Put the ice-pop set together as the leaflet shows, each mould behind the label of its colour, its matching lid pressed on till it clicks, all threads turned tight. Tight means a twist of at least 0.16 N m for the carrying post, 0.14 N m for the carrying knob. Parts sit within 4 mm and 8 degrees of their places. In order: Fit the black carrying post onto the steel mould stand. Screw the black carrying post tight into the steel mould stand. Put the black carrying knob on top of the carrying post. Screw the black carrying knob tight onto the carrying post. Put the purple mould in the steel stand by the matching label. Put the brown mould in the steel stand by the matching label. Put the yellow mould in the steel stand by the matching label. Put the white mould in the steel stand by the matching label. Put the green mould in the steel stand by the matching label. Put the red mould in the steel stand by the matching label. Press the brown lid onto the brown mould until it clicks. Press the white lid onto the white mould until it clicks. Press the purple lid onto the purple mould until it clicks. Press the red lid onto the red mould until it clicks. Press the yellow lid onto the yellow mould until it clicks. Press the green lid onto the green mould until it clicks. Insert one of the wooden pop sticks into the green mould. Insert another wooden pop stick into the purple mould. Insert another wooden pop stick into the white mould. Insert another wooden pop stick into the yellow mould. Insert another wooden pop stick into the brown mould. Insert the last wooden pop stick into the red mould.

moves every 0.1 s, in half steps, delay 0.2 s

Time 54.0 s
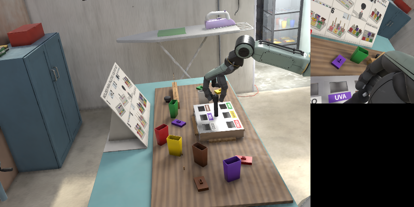C525 R549638546501600500421501561031t519531649i531581650m509581650r487548579e656600509

R498500501498438501500
R500500500498438501500
R501500502498436501500
R500500503498434501500
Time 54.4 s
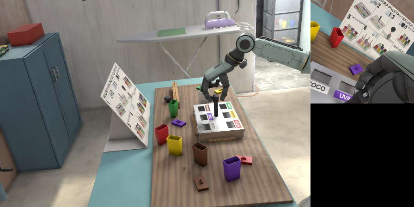C525 R549638546501600501402500517031t519531649i531581650m509581650r487548579e657600512

R500500503497434500500
R498500501499430498500
R498500501499426498500
R498498501497422500500
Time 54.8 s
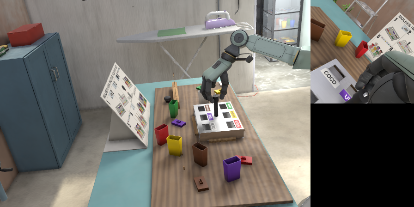C525 R549639546500600501405500468031t519531649i531581650m509581650r487548579e652598518

R500498503497420500500
R500498503499418498500
R498498501499418498500
R499498498499418498500
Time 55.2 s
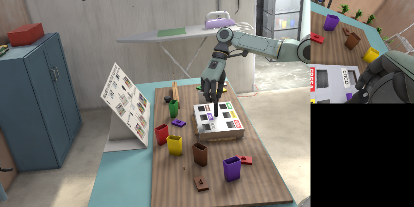C525 R549639546499600501440500420031t519531649i531581650m509581650r487548579e639590528

R499498498500420497500
R500498500500426497500
R500498500500430497500
R499496498500444497500
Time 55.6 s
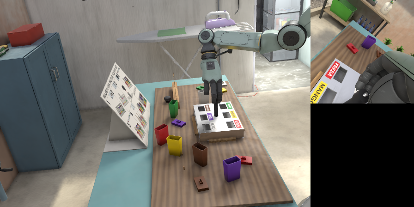C525 R549639546499600500490500400031t519531649i531581650m509581650r487548579e622577535

R500496500500472497500
hold
hold
Rt500503500i500499500m500498500
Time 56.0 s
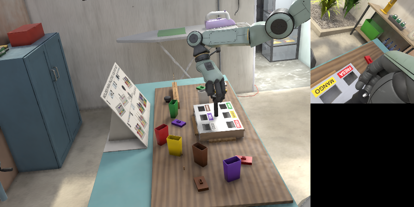C525 R549639546500600500529500404031t519531649i531581650m509581650r487548579e611565537

Rt500506500i500495500m500494500
Rt500506500i500492500
R500502500500502500500t500506500i500495500m500494500
R500500500500510500500t500500499m499499499
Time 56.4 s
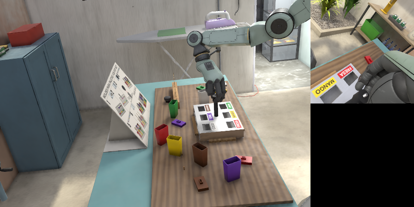C525 R549638546500600500529500404023t519535649i531577650m509577650r487548579e610565537

R500500500500522500500t501511497i499496499m499494498r500500499
R500502500500544500500t502521493i499491497m499490495r500500497
R500502500500564500500t503528490i498488495m499486494r500500496
R502500499500574503500t503526491r500500496
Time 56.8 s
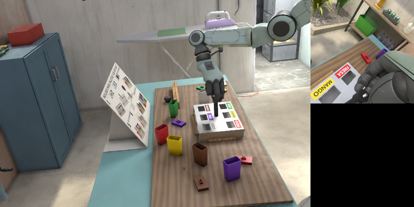C525 R549638546500600500517500401019t519537649i531575650m508576650r487548579e613567537

R502500499500578503500t503526491i498488496r500500497
R502500499500580500500r500500497
R502500499500582500500r500500497
R502500499501582502500r500501497
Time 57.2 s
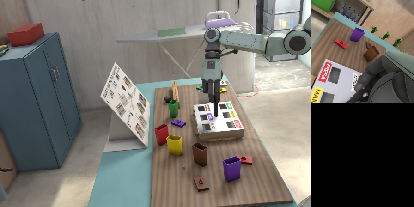C525 R549639546500600500461500408017t519538648i531574649m507575650r487548574e628582534

R502500499501582502500r500501497
R502500499501578502500
R500500500501574502500i498487496r500501498
R500500500500572500500
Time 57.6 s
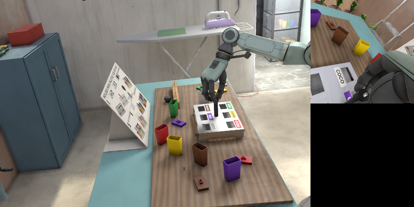C525 R549639546500600500414500448017t519539648i531574650m507575650r487549570e644593525

R500500500500568500500
R500500500501564502500r499502499
R500500500501564502500
R499500498500564500500
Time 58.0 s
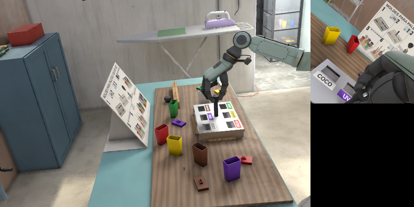C525 R549639546500600499400500499017t519539648i532574650m507575650r487550569e654599516

R500500500502562499500
R500500500502562499500
R500500500502562499500
R501500502500564500500
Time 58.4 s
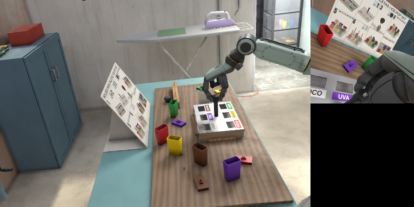C525 R549639545500600500411500546017t518539648i532573650m507575650r486552568e658600510

R501500502500566500500
R501498502502562499500t509525492
R502498503502556499500
R502498503502552499500t513524492i496490496
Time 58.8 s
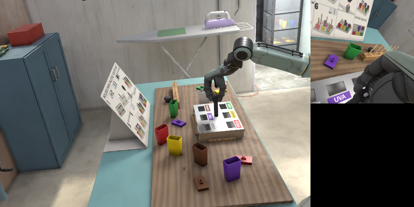C525 R549639545499600500442500582016t513539648i532572649m507576650r486552568e654600508

R502498503499552498500
R502498503499552498500t514523492
R503498500500550497500t516523493i497491497
R503498500500536497500t518523493
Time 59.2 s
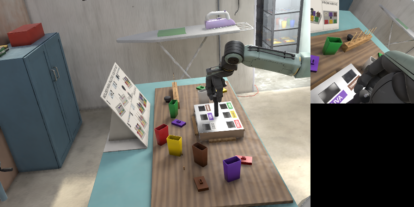C525 R548639546499600500477500597015t511539647i531571649m507576650r486552568e646597507

R502498499499518498500t519523493
Rt521523493m500487495
Ri497490496
Rt514521493i497491496m500489495
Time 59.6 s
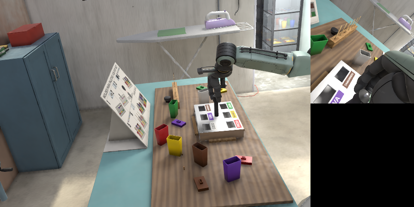C525 R549639546500600500498500600015t510540647i531572649m507576650r486552568e639594506

Rt504510498i499496499m500494498
Rt496501499i500499500m500499499
R503500500t496500499i500500501m500500499
Rt497500500i500501500
R502488499t498500500m499500500
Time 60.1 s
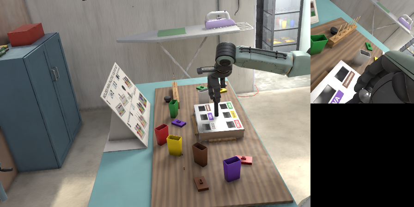C525 R549638546500600500498500600019t513538648i532573650m508577650r486552568e638594506

R502472499t499499500i499501499m499501500
R500458500500494500500t501494499i499505499m500505500r500499502
R500452500500486500500t505491500i499509499m501508500r500498506
R502452499500478500500t507489501i500512500m501510500r500499506
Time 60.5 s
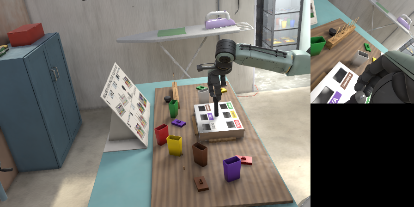C525 R549634546500600500498500600022t510536648i531576650m507578650r486552568e638593506

R500458500500472500500t506489501i500511501m500510500r501499506
R500464500500470500500t504489501i500510501m500511500r501499505
R500466500500472500500m500506500r500498505
R500472500500476500500t501496500r500499503
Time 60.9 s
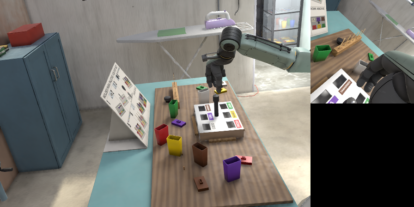C525 R549625545500600500483500599045t517525649i531588650m508589650r486550574e640594507

R500480500500482500500
R500490500500468500500r500500501
R500496500499442498500
R501500502500428500500
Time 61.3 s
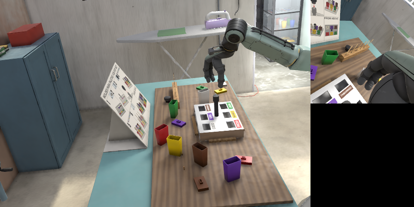C525 R549619545500600500462499593058t519518649i531594650m508595650r487549579e642595507

R501500502498426501500
R500500500498426501500
R500500500498428501500
R500500500498428501500
